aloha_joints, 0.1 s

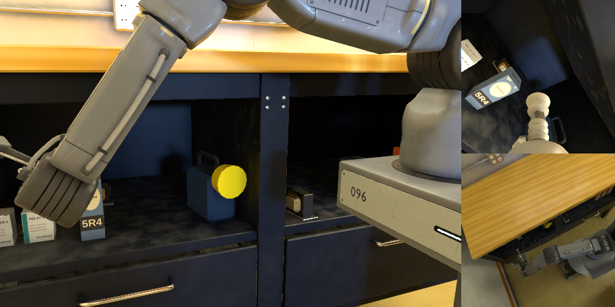R joints 14 67 6 78 -102 88 -110, 599 -294 224, -1 -100 0, -26 0 97, 40. Torso joints 415. Base. Camera 563 392 369, -35 -91 -22, -93 36 0
[0.242, 1.175, 0.099, 1.357, -1.779, 1.533, -1.924, 1.00, 0.415, 0.000, 0.000, 0.000]

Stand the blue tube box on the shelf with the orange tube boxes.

[0.242, 1.171, 0.099, 1.359, -1.778, 1.532, -1.925, 1.00, 0.409, 0.000, 0.000, 0.000]
